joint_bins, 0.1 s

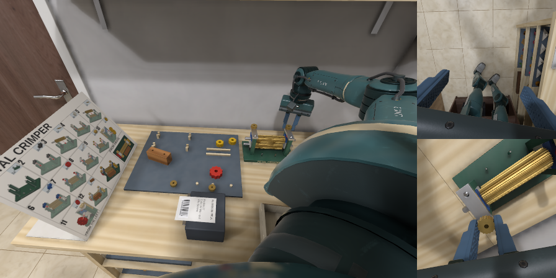R joints 50 84 -64 52 -84 77 -147, 327 -711 130, 0 0 -100, 91 41 0, 24. L joints 101 77 -87 121 -81 100 -105, 360 329 298, 0 0 -100, 49 -87 0, 110. Torso joints 506. Base. Head -42 41. Camera 92 -56 592, 56 -51 -66, -67 -74 0

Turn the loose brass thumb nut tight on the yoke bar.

128 128 128 128 128 128 128 1 128 128 128 128 128 128 128 255 128 128 128 128 128 128
